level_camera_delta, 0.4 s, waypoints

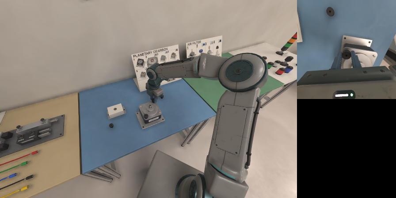R 34 568 472, 1 100 0, 61 0 -79, 26. Base. Head 26 50. Camera 689, 0 77 64, 100 0 0

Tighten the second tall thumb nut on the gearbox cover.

R501500499501612500474 B500500500
